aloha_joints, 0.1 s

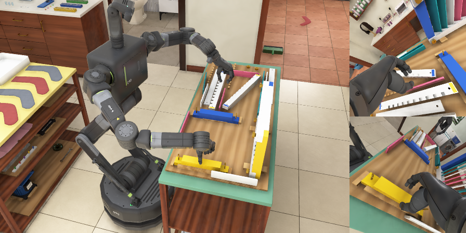R joints 72 30 -68 58 104 -83 -80, 544 -158 82, 1 -1 -100, -23 97 -2, 50, tips 15 14 124, 24 79 126, 6 80 126, -10 40 66, -21 39 59. L joints 51 72 -44 123 50 -85 64, 443 356 181, 1 -1 -100, -94 -35 0, 23, tips 15 -28 124, 24 -66 126, 6 -66 125, -10 -41 66, -22 -39 59. Torso joints 301. Base. Camera 963 -1125 1171, -39 68 -63, 88 48 -3
[0.886, 1.258, -0.761, 2.146, 0.875, -1.488, 1.119, 0.24, 0.015, -0.028, 0.124, 0.024, -0.066, 0.126, 0.006, -0.066, 0.125, -0.010, -0.041, 0.066, -0.022, -0.039, 0.059, 1.249, 0.515, -1.188, 1.021, 1.822, -1.441, -1.398, 0.52, 0.015, 0.014, 0.124, 0.024, 0.079, 0.126, 0.006, 0.080, 0.126, -0.010, 0.040, 0.066, -0.021, 0.039, 0.059, 0.301, 0.000, 0.000, 0.000]

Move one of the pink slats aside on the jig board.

[0.894, 1.158, -0.792, 2.258, 0.810, -1.611, 1.220, 0.24, 0.015, -0.028, 0.124, 0.024, -0.066, 0.126, 0.006, -0.066, 0.125, -0.010, -0.041, 0.066, -0.021, -0.038, 0.059, 1.256, 0.587, -1.163, 1.125, 1.823, -1.417, -1.263, 0.52, 0.015, 0.014, 0.124, 0.024, 0.079, 0.126, 0.006, 0.080, 0.126, -0.010, 0.040, 0.066, -0.021, 0.039, 0.059, 0.301, 0.000, 0.000, 0.000]
